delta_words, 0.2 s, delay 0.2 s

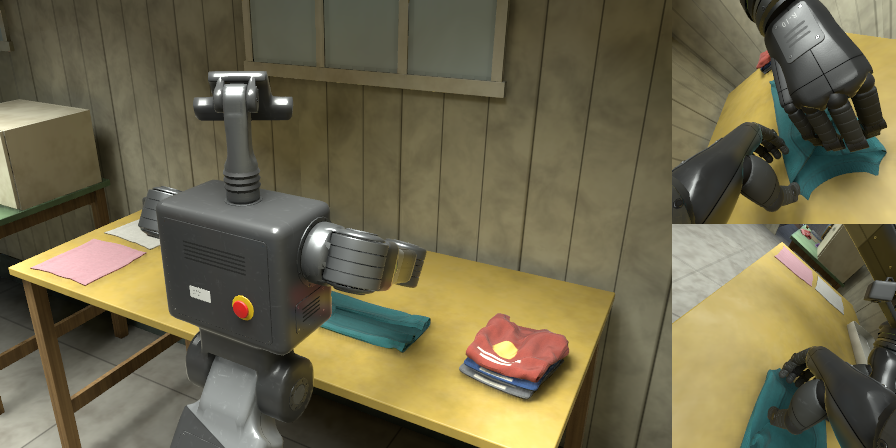R -165 843 1511, 5 100 -4, -76 7 64, 44, tips 15 17 125, 21 76 125, 4 76 126, -13 77 122, -28 79 109. L -124 851 1626, 5 100 -3, -91 6 42, 44, tips 15 -17 124, 21 -76 125, 4 -77 125, -12 -77 121, -28 -79 109. Base. Camera 905, -1 39 92, 100 2 0

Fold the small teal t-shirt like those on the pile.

R left 16 down 16 away 10 ccw 2 tipright 1t500500500i500500500m500500500r500500500l500500500 L right 2 down 13 away 3 cw 2 close 1t500500500i500500500m500500500r500500500l500500500 B500500500
